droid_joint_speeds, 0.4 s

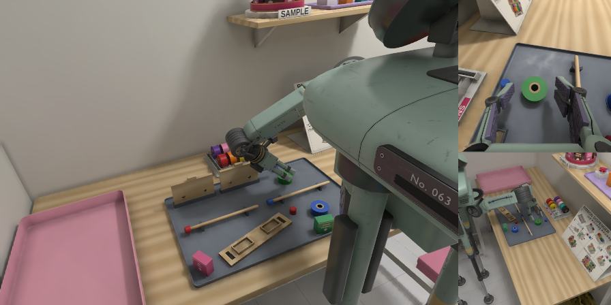R joints 34 115 -109 122 -94 103 157, 650 -14 61, 19 -68 -70, -96 -27 1, 74. Torso joints 618. Base. Camera -148 392 668, 83 -23 -51, -30 -95 -7

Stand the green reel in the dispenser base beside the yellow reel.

[-0.01, -0.09, -0.12, -0.01, -0.12, -0.06, 0.04, 0.38, 0.000, 0.000, 0.000, 0.000]
